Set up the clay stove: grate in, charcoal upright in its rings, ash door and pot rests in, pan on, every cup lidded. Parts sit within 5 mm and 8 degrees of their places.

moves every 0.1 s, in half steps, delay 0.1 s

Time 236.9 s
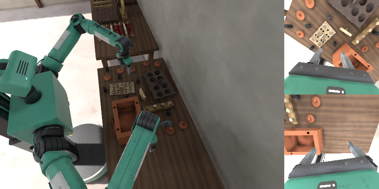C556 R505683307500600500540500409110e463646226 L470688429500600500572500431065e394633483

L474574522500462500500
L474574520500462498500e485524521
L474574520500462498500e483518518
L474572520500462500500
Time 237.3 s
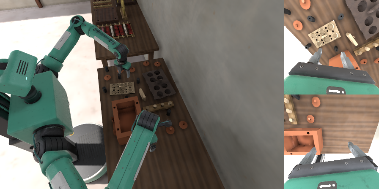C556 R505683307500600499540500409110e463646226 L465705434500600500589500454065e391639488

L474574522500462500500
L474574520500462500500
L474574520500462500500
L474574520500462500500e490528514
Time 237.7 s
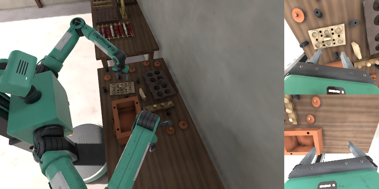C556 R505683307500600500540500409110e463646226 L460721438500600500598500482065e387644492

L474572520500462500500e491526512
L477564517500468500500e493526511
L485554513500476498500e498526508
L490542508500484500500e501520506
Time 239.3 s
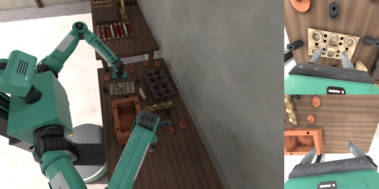C556 R505683307500600500540500409110e463646226 L455743443500600500599500513065e386653495

hold
L498510500
L500522500500498498500
L500536500
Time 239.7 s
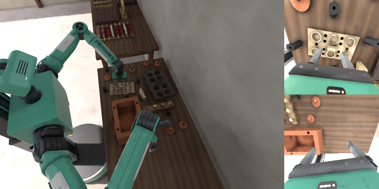C556 R505683307500600500540500409110e463646226 L455744443500600500599500513065e386654495

L500546500
L500540500498500500500
L498528500
L498514500
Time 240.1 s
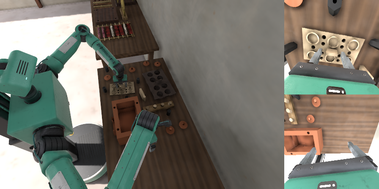C556 R505683307500600499540500409110e463646226 L455753443500600500599500514065e388659495

hold
hold
L498498500500500500462
hold
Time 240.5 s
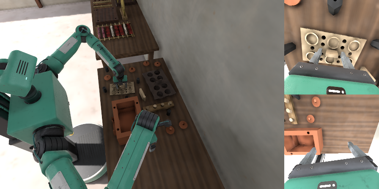C556 R505683307500600499540500409110e463646226 L455754443500600500599500514065e388660495

hold
hold
L498496501
L498484500e500488498
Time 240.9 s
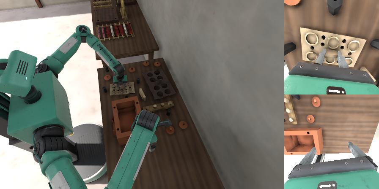C556 R505683307500600499540500409110e463646226 L455754443500600500599500514040e389660495

L500468498500502498500
L503440486500508498500
L505414472500514500500
L509402457500520500500e513454483
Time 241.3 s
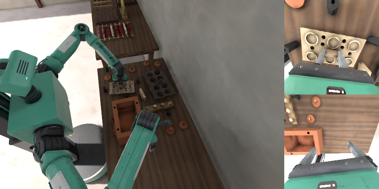C556 R505683308500600499540499409110e463646226 L455746441501600500600499510040e388656495

L513402448500526500500e523452475
L514406444500528500500e525456473
L514406442500528498500e526458471
L513416437500530498500e530462468
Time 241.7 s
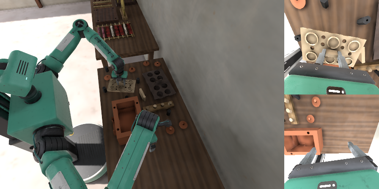C556 R505683307500600499540500409110e463646226 L458726430500600500600500491040e391646491

L515430432500534500500e540470463
L516450428500536500500e547480460
L516468428498538500500e549488459
L516482428498538500500e550494457
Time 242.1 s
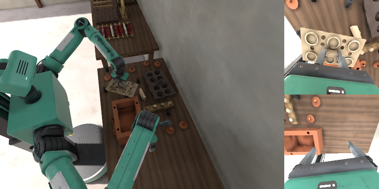C556 R505683307500600499540500409110e463645226 L462713415500600500594500465040e399639483

L516488428500536500500e552500455
L514490427500536498500e550502455
L516490428500536498500e549502452
L516490428500536500500e550504448
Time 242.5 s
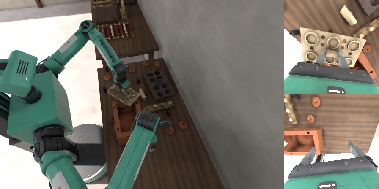C556 R505683307500600499540500409110e463645226 L466711399500600500580500440040e410638474

L516488428498536500500e546502448
L514490427498536500500
L514490427500538500500
L516490428500538498500
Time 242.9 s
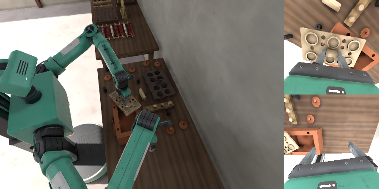C556 R505683307500600499540500409110e463646226 L470710383500600499561500421040e419639462

L515490430499536498500
L513490431498534500500e535506441
L512490435500532500500
L511492447500528498500
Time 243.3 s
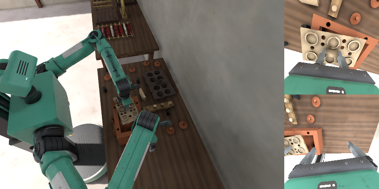C556 R505683307500600499540500409110e463645226 L473709367499600499537500407040e428641450

L508496461500520498500
L503504478500512500500
L499508487500506500500
L499508496
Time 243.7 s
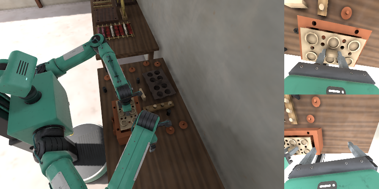C556 R505683307500600500540500409110e463645226 L475710360500600500524500403040e432642442

L498504500
L498500501
hold
hold
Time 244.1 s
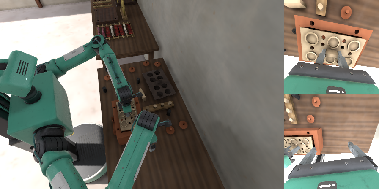C556 R505683307500600500540500409110e463645226 L475712359500600500524500403040e433643441

L496496501
hold
L498498501
L498506501
L496518501
L496534501e507518498
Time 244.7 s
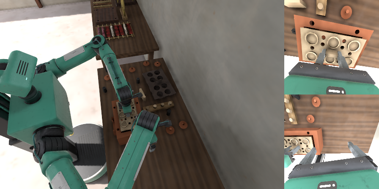C556 R505683307500600500540500409110e463645226 L475713359500600500524500403040e433644441

L498546501498500501500e509524498
L496552499
L496552501500500500500
L496548501
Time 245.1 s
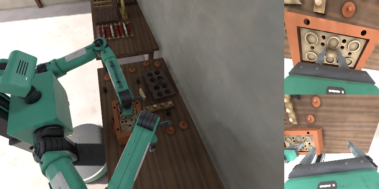C556 R505683307500600499540500409110e463645226 L475725359499600499524499403040e435650441

L496542501
L496530499
L498520501
L498514501
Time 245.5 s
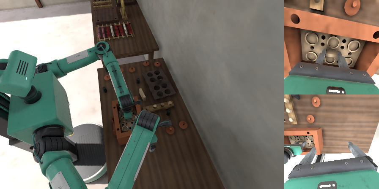C556 R505683307500600500540500409110e463645226 L475733359499600499524500403040e436655441

L498510501500500500516
hold
hold
hold
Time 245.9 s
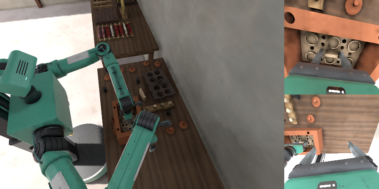C556 R505683307500600500540500409110e463645226 L475736359499600500524500403056e437656440

R501502506500502500460 L498490501
R504508516500508500460 L498476500e496484501
R517520533500516500460 L498454500e494472501
R528534552500526500461 L498428501e491466502
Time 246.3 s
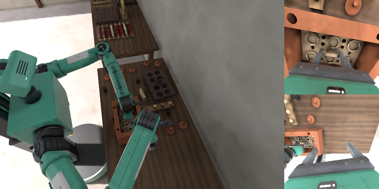C556 R506684309500600500538500408089e464645227 L475734359499600499524500403056e436655441

R539546567500534500500e541484560 L492424515e484462515
R543552575500536498500e545486569 L484442533
R545552577500538498500e546492573 L472466557500498500494
R545554577500540498500e547500578 L461484583
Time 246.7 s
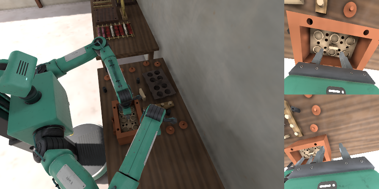C556 R514693322500600500516500401050e472642239 L474720362499600500524500403056e433647444

R546554579500540498500e545504583 L453496600500496500500
R546554579500538498500e543510585 L451498605
R545554577500538498500e540514588 L451500605500496500500
R545554575502540499500e538520590 L451500605
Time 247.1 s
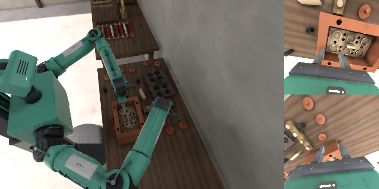C556 R524705339500600499487499401050e481642256 L465718382500600499526499404050e422644463

R547554577502540499500e533522593 L450500603500498500500
R547554577500538498500 L452504603502496500500
R547552577500538498500 L451510605
R547552577500540498500 L451514605500498502500
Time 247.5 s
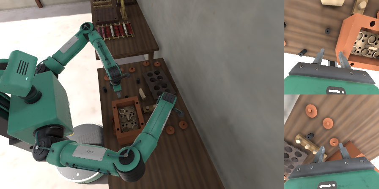C556 R534718355500600500459500409050e488646275 L455719405500600499529499404050e405646481

R547554577500540498500 L452516603500496500500e406522563
R547554578500538498500 L452518603e404520556
R543550568500534498500 L452516601502496500500e404522548
R536544556500530498500 L452518601e401528543
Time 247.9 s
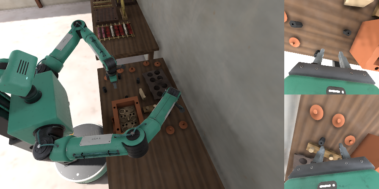C556 R546731374500600499432499426050e492658302 L444723430500600499531499405050e378651498

R523536539502522499500 L453518600500498500500e398530537
R512528519502512499500 L453518600500496500500e400532529
R503520505 L453516600502496500500e402528521
R500514498 L452518602502496500500
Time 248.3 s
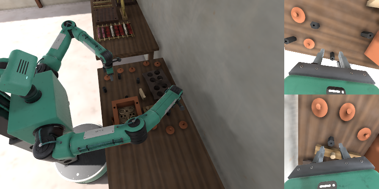C556 R550738381500600500423500436050e491663311 L435727450500600499533499406050e360656504

R500506498 L454518602
L454518602502498500500
L452518601502496500500
L452518601
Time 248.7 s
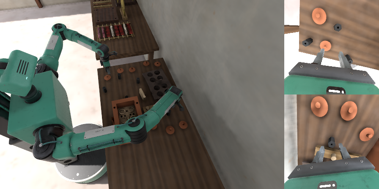C556 R551741382500600500423500436050e491665311 L425731472500600499535499406050e339664506

L457516592502496500500e438516493
L465516576
L476516554
L485520529
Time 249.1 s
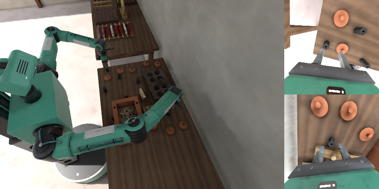C556 R551740382500600500423500436050e491665311 L416736492500600499538499407050e324669505

L493518511
L498512501
L500506498
hold
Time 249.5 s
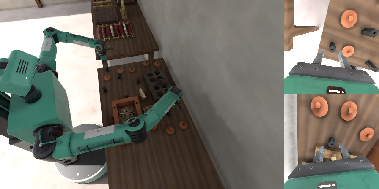C556 R551741382500600500423500436050e491665311 L414740496500600499538499407050e322670504

hold
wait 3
R500498494 L499496496
hold
hold
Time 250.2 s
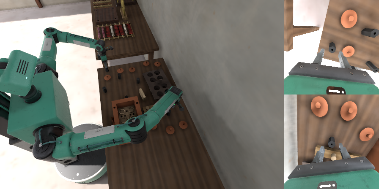C556 R551741381500600500423500436050e491665311 L414740496500600500538500407050e322670504

hold
R499510498
R499524498
R497538497
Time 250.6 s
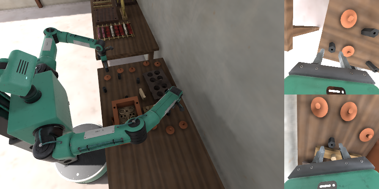C556 R551741381500600500423500436050e491665311 L414740496500600500538500407050e322670504

R497546497
R499542498
R499530498
R499514498
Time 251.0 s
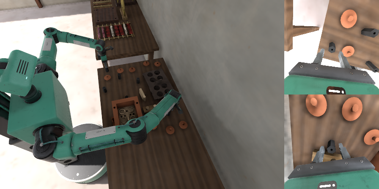C556 R551750381500600500423500436050e491671312 L414740496500600500538500407050e322670504

R499502498500500500500
hold
R499498498500500500464
hold
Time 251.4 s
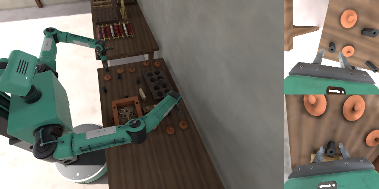C556 R551752381500600500423500436050e491672313 L414740496500600500538500407050e322670504

hold
hold
R499496498
R497484497
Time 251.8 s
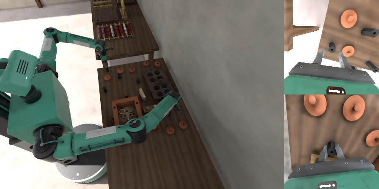C556 R551752381500600500423500436026e491672313 L414740496500600500538500407050e322670504

R491466494500496500500
R475446484500488500500
R453432472500478500500
R435428461502468500500e502434424 L499496496
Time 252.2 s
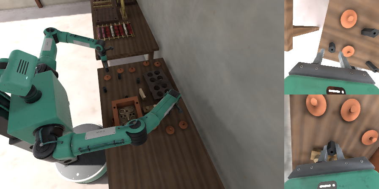C556 R548746380500600500426500433026e492667309 L414740496500600499538500407050e322670504

R425432455501462502500e497436421
R421438452500462502500
R419438453500460502500
R419438453500460502500
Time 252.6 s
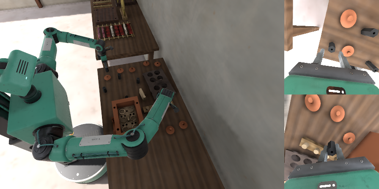C556 R534732371501600500445501416026e491653290 L414740496500600499538500407050e322670504

R419438451500460502500
R421438452500460502500
R421440454500460502500e478468439
R421452454500460502500e477472443
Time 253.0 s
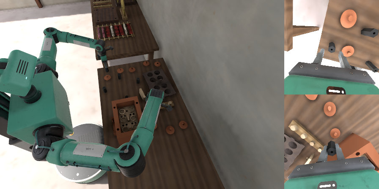C556 R517719361501600500472500404026e488645274 L414740496500600499538500407050e322670504

R419464451498460501500
R419478451500460500500
R423490454500460500500
R430506458500466502500
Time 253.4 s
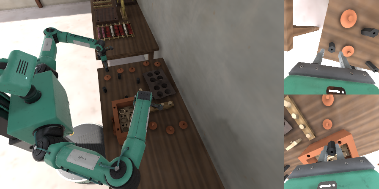C556 R500711352501600500502500400026e483641261 L414740496500600499538499407050e323670504

R441520465500472502500e489508468
R465534477500482502500
R483540487
R493536496500496500500
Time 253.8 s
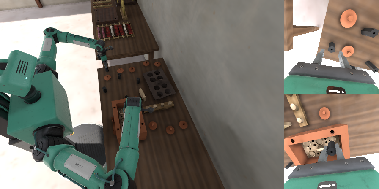C556 R488715344500600500522500403026e480643253 L414740496500600500538500407050e323670504

R499526498500498500500
R499514498
R499506498
hold
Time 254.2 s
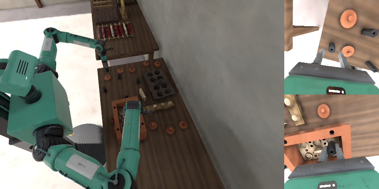C556 R488721344500600500524500403026e481645253 L414740496500600500538500407050e323670504

hold
hold
R500508500
R500518500 L499500498
R500528500 L499510498
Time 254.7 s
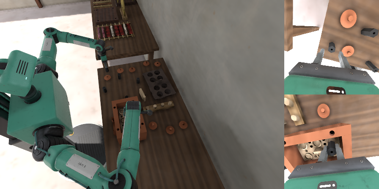C556 R488724344500600500524500403026e482647254 L414740496500600500538500407050e323670504

R500530500 L499524498
R498528500 L499538498
R498522500e505504505 L500546498
R499518498 L499540498
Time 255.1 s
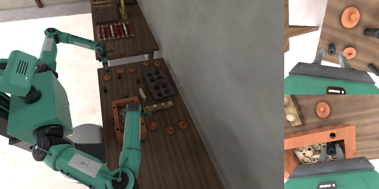C556 R488729345500600500524500403026e483649255 L414747496500600499538500407050e323671505

R499514498 L499528498
R499508498 L499514498
hold
hold
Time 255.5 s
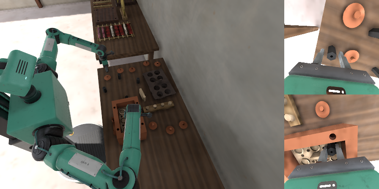C556 R488731345500600500524500403026e483649255 L414752496500600500538500407050e325671505

R499504498500500500514 L500498498500500500464
hold
hold
hold
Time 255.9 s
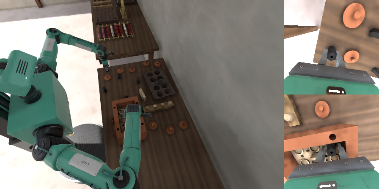C556 R488732345500600499524499403040e483649256 L415752496500600499538499407026e325671505

R499494498 L498494500
R499482498 L499482498
R498468500 L502470492
R499446498 L509454471
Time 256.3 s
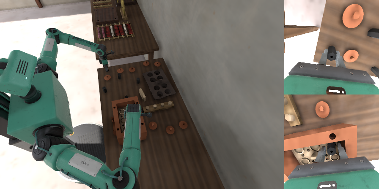C556 R488730345500600500524499403040e483649255 L415750495500600499538499407026e325671505

R502434492 L519444447500502500500
R510448476e482482473 L529448423e545476509
R520474451e478496455 L535456408500504500500e562470507
R533490424e469514433 L539462400500504500500e573470506
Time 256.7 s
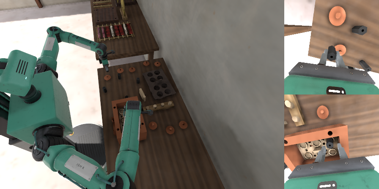C556 R489719341501600500524500403040e480645252 L419740483500600500537500407026e329668506

R540494405e460524418 L538464398500504500500e580472503
R544494396e455530415 L538464398e585472498
R545494394e452530420 L538464398498502500500e590468493
R545496394500500500500e452532428 L537466400498504500500e596470487
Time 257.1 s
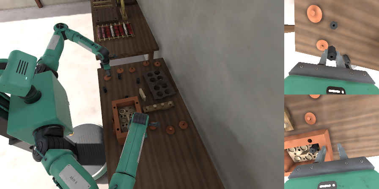C556 R498717321500600500524500403040e472649235 L428732462500600500534500406026e345662506

R545496394e452532437 L539466400e597466483
R547496394e454530445 L539466400500504500500e600468477
R544496396e456530452 L539466400e600466471
R543494399e461526459 L537466400498504500500e598466462
